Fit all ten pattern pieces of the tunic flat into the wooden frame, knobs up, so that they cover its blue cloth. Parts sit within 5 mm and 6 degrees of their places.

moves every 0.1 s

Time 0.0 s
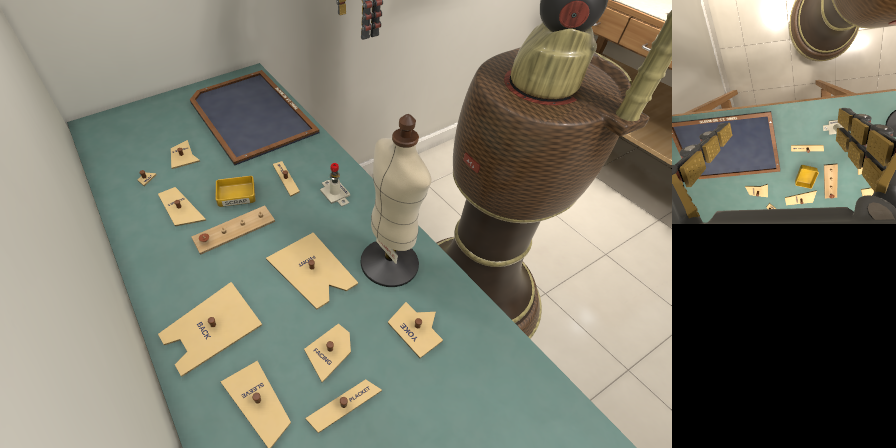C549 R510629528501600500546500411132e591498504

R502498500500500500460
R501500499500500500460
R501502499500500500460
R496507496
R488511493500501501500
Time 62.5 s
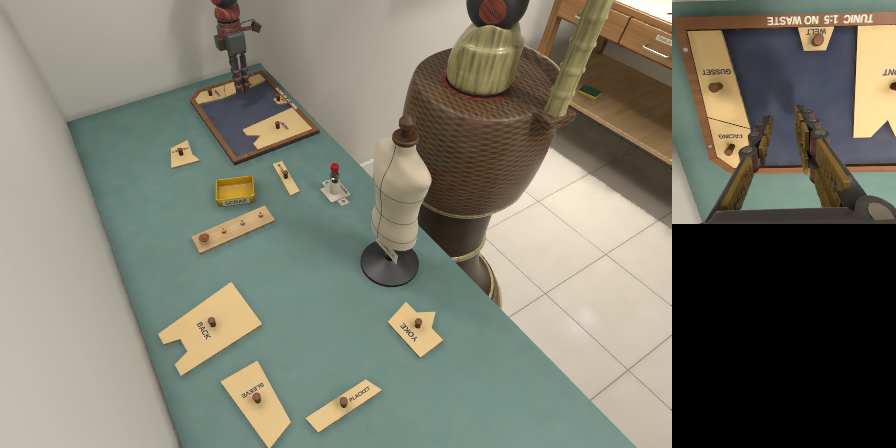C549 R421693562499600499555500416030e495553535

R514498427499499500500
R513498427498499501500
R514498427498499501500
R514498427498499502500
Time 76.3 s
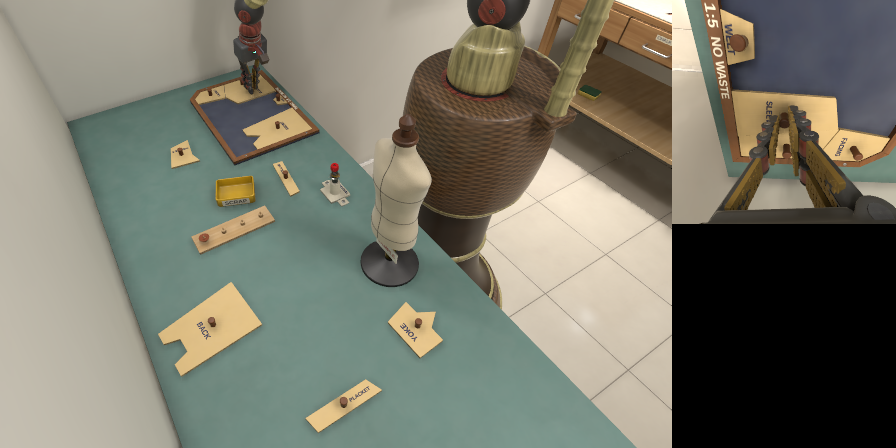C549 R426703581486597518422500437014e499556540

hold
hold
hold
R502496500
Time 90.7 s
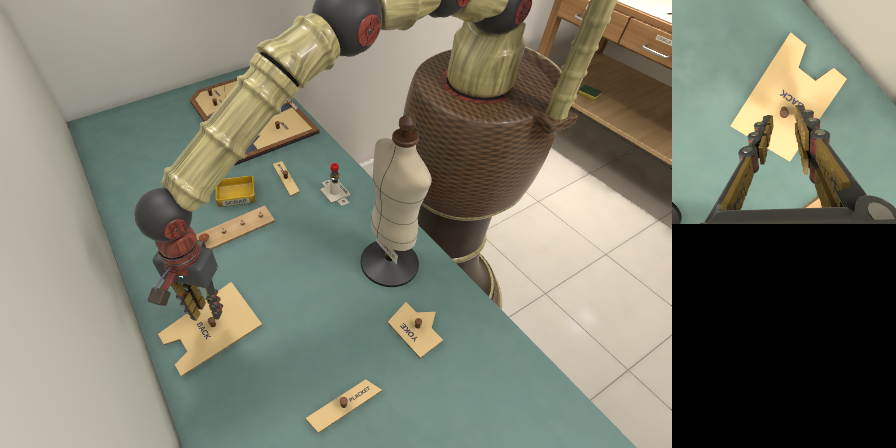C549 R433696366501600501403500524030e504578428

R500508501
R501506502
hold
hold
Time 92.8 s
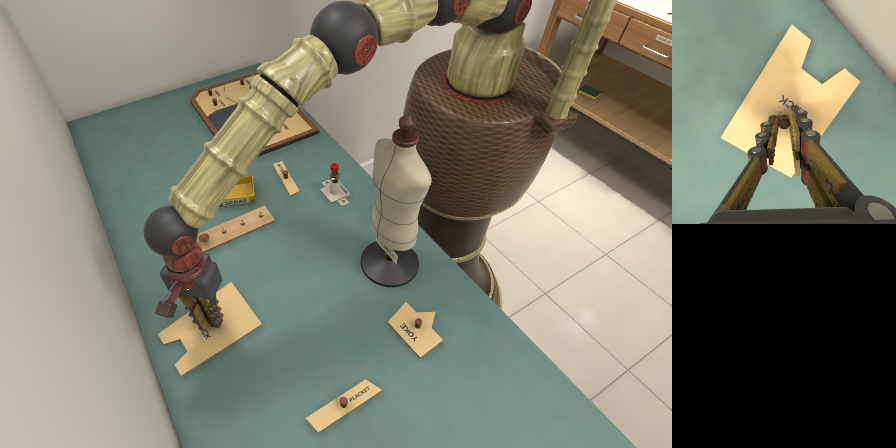C549 R433705366501600501403500525015e503585427

hold
hold
R500492502
R500485504
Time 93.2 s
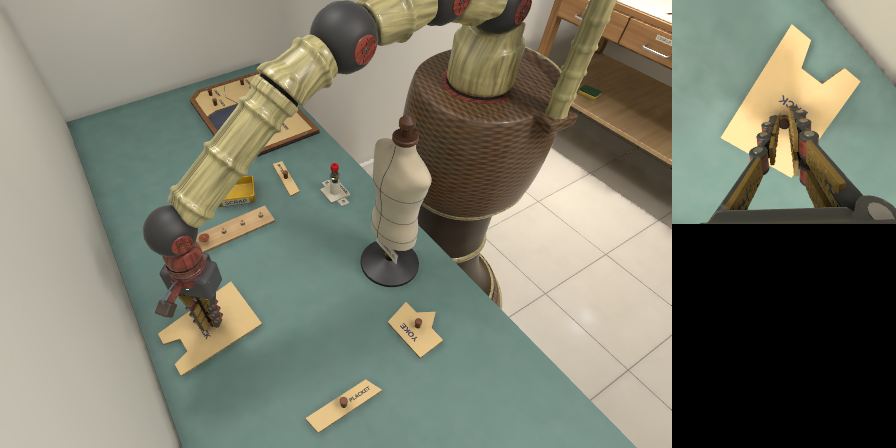C549 R433704366501600501403501525012e503585427

R500475511500498500500
R501470522500495500500
R500469539500490500500
R500474554500485499500
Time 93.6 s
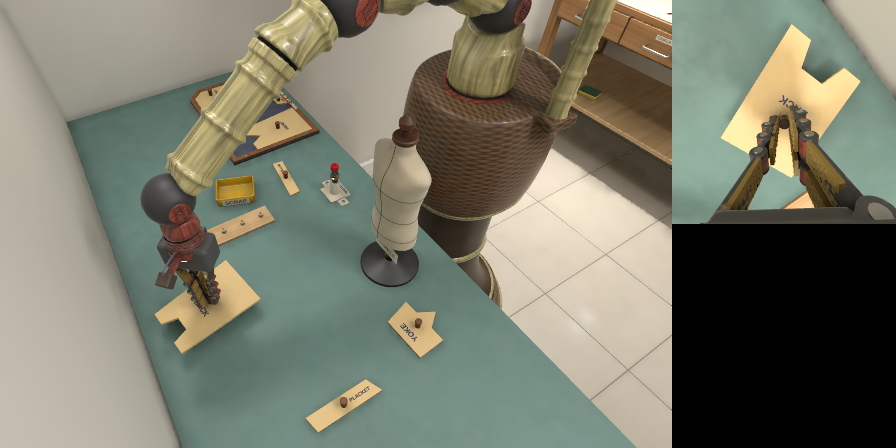C549 R433694376500600500401500515012e504571432

R500485567500478499500
R499493573500472500500
R500498577501467500500
R499498576501464500500
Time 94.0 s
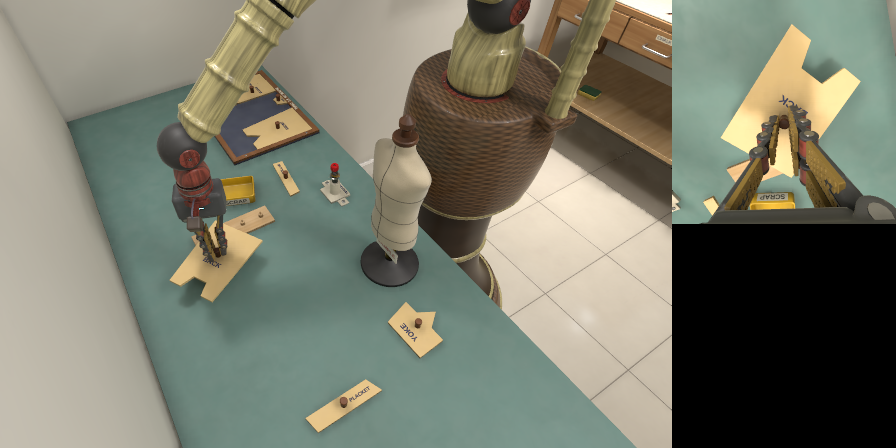C549 R433692405500600500403500476012e503556446

R500498576501462500500
R499498576501461500500
R499498577501461500500
R499498577501460500500
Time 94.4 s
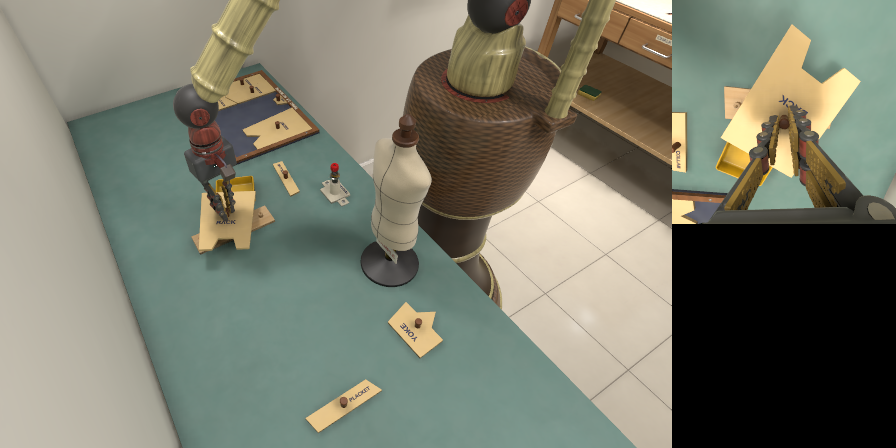C549 R432692435500600500429500430012e501548462

R499498576501460500500
R499498576501461500500
R500498576501461500500
R500499576501461500500
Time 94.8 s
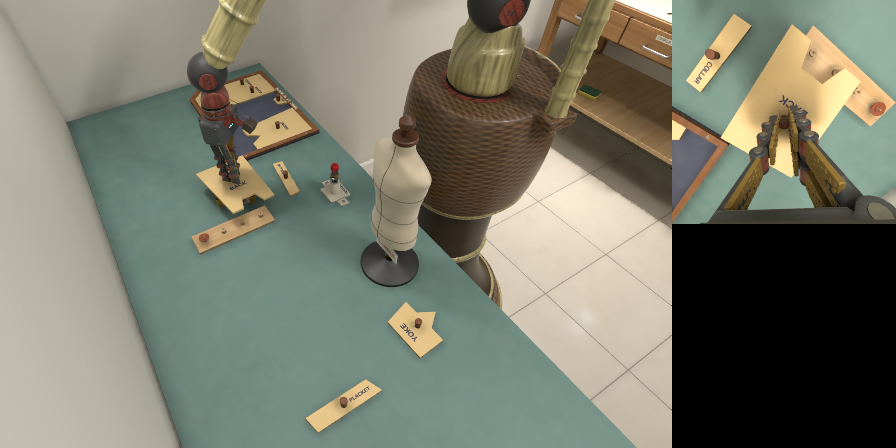C549 R432692465501600499475500403012e500543478

R500498575501460500500
R499498575501461500500
R499498575501461500500
R499498576501461501500
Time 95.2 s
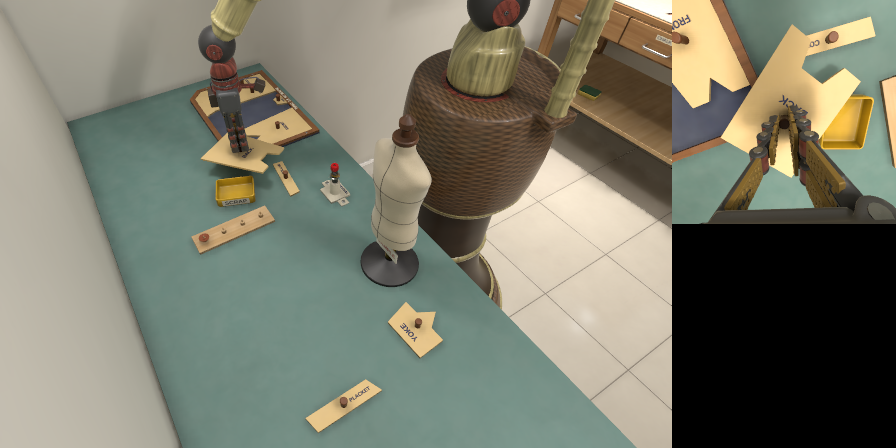C549 R432692495501600499529499404012e500542495

R500498575501460501500
R500498575501461501500
R500498575501462500500
R499498575501464500500
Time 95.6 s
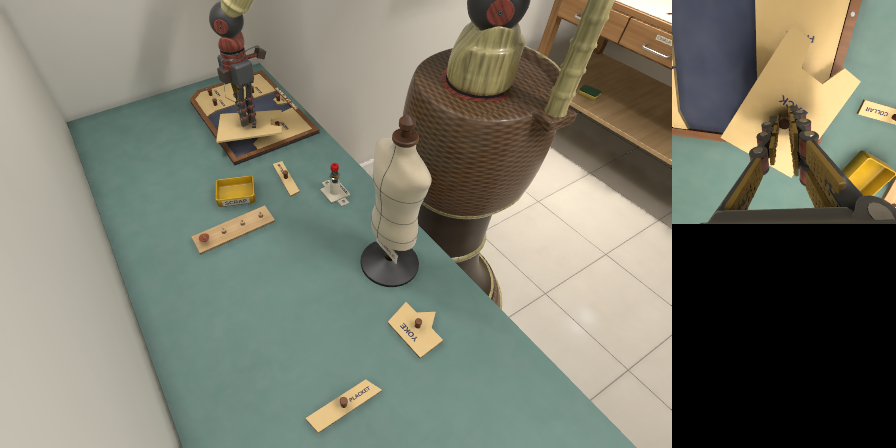C549 R432692525501600499573499432012e500542512

R500498574501468500500
R500498570501473501500
R499499560501480501500
R500503547501486500500
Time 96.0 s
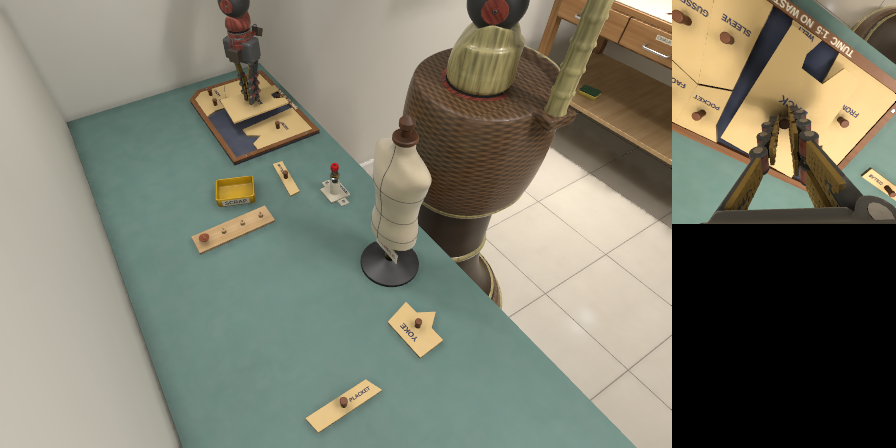C549 R431692551501600498592499461012e500546527

R500510529501492500500
R500516514
R501517504
R500513501
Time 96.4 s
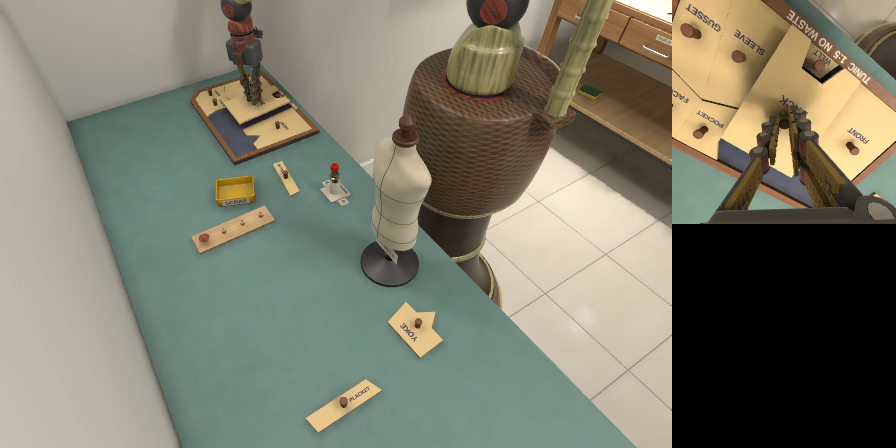C549 R431699557501600499594499465012e499552532

R501506500
hold
hold
hold
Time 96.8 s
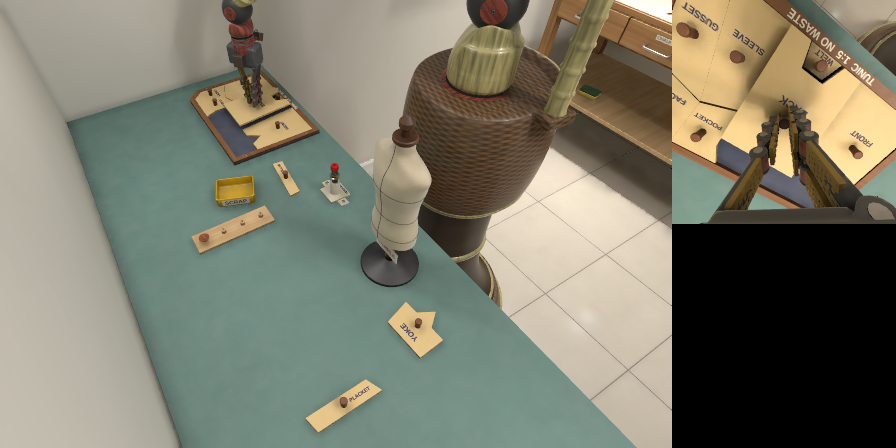C549 R431700557501600499594499465012e498553532

R501498499
hold
hold
R501498498
R501498497
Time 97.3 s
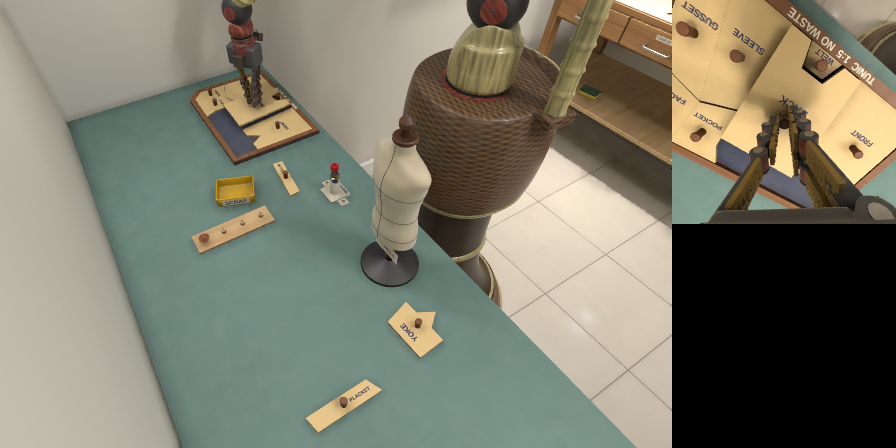C549 R431700557501600499594499465012e498553532

hold
hold
hold
R502499500501499501500
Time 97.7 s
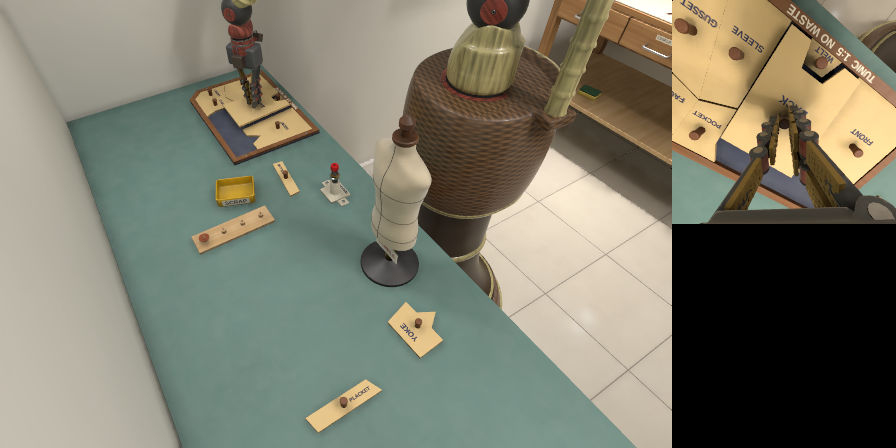C549 R431700557501600499594499465012e498553532

R502501500
R502502499
R501503500
R501503500
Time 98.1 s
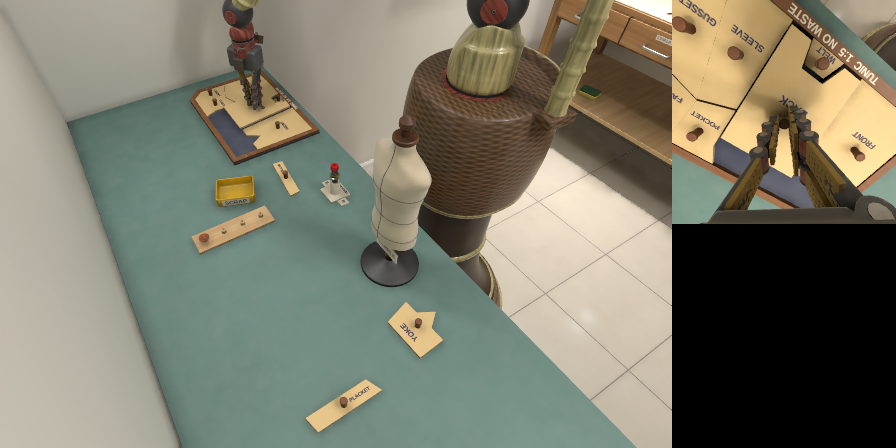C549 R431702557500600500594500466012e498554532

R501503500
R501502499
R502500499
R505499501
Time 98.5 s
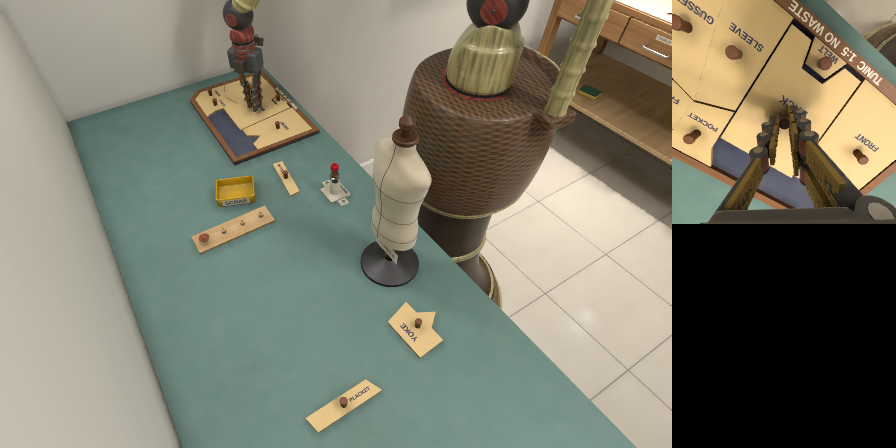C549 R431703557500600500594500466012e497555532

R507498502
R506498502
hold
hold
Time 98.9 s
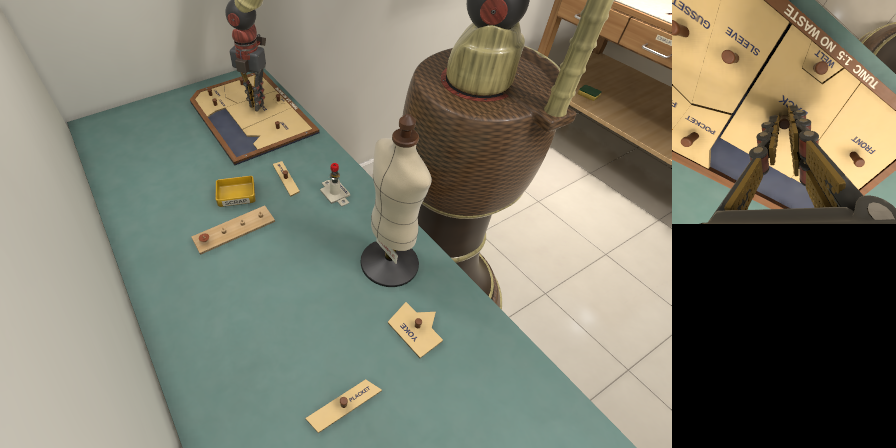C549 R433703557500600500594500466012e498554533

hold
R501499500500500500512
hold
hold
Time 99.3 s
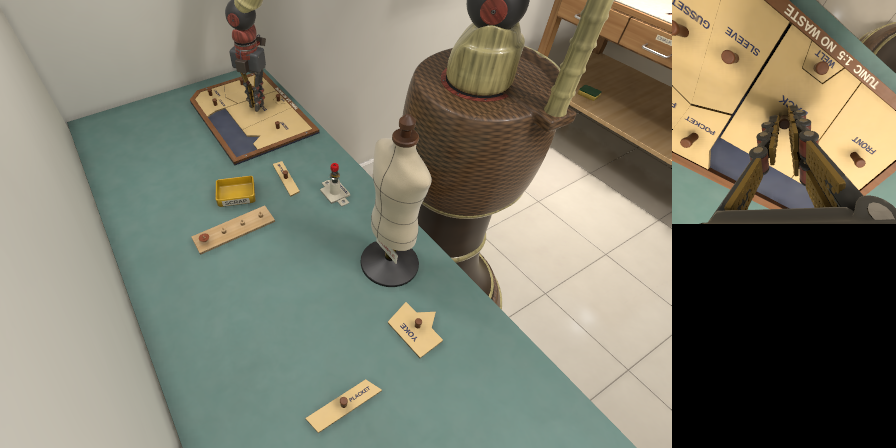C549 R433704557500600500594500466012e498555533

hold
hold
hold
hold
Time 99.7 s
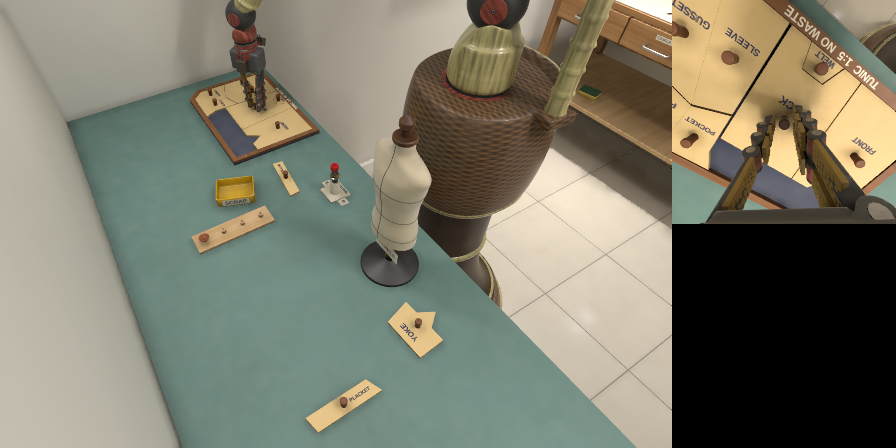C549 R433704557500600500594500466024e498555533

R501497499
R501492499
R502485498
R505479491500503500500
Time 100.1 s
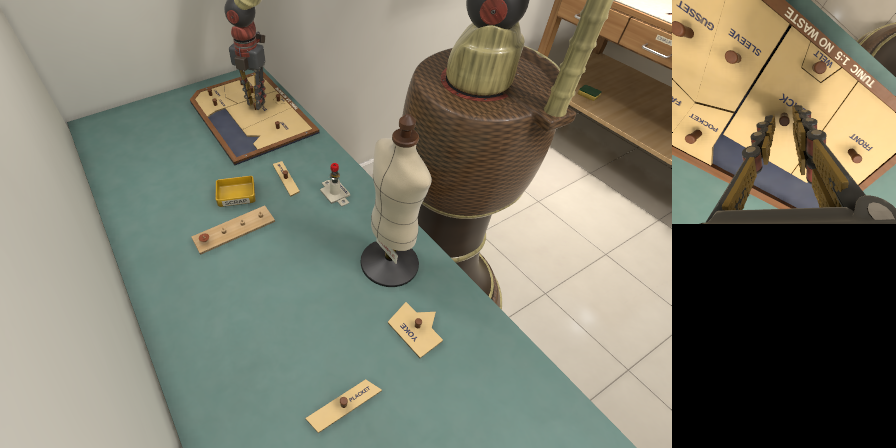C549 R432702557500600500594500466024e498553532

R509477482500506500506
R515481466500511500500
R519487452500517500500
R524494438499524499500
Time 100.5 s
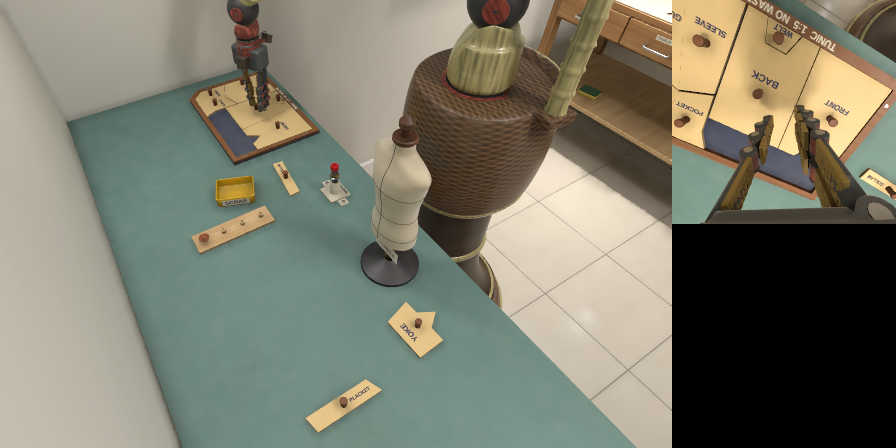C549 R438694542500600500586500449030e502544525

R526497433499529499500
R527499431499532499500
R528499430499533500500
R528499430499534500500
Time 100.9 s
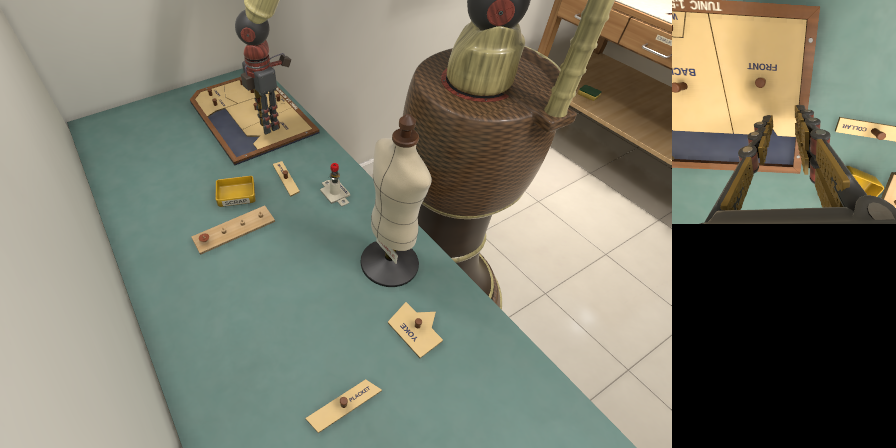C549 R447694518500600500561500421030e505538510

R528498430499534500500
R528499431499531499500
R526499434499527499500
R522499444499521499500
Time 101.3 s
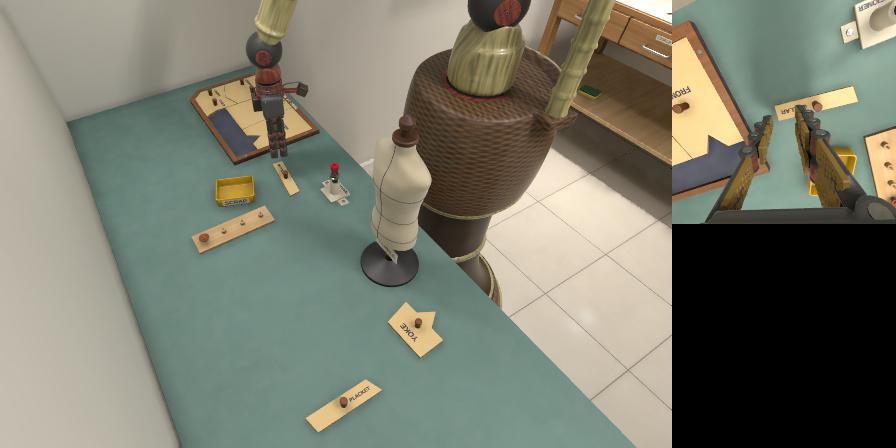C549 R459694488501600501519501402030e510534494

R517499456499516500500
R511501473498510500500
R507505486
R503509496499501499500
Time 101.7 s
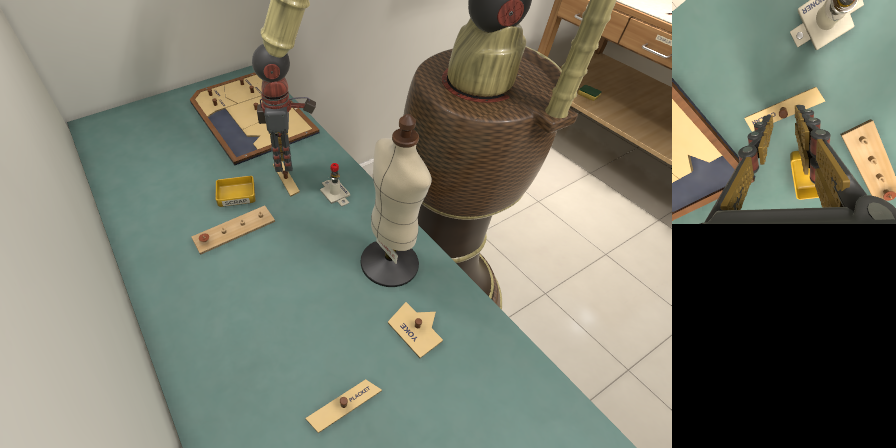C549 R463696478501600500507500400030e511533487

R501510499
R500506500
R500501500
hold
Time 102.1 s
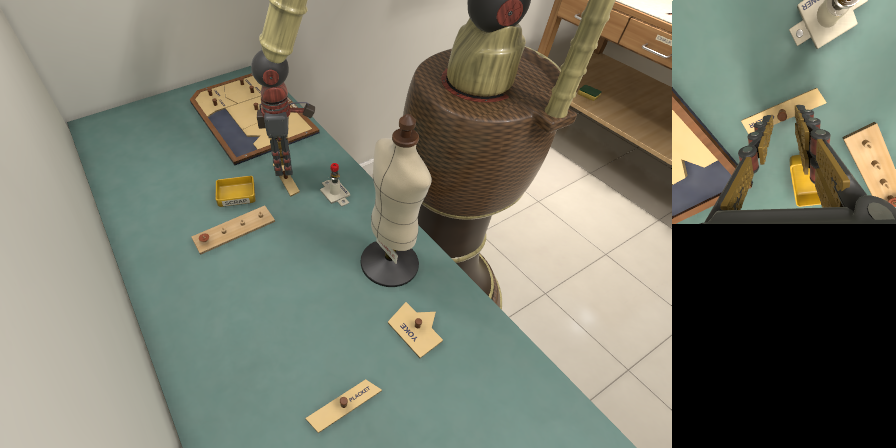C549 R463698478501600500507500400030e509535486

hold
hold
hold
R501499501
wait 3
